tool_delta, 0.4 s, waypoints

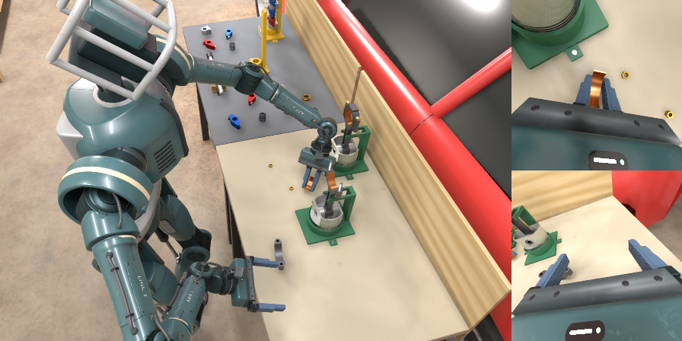R 59 1053 508, 92 38 10, 10 1 -99, 110. L 184 1155 916, -24 86 -45, -88 0 47, 20. Base. Camera 1170, 0 76 65, 100 0 0

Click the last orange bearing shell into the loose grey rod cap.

R500500501 L570518491505498492481 B500500500
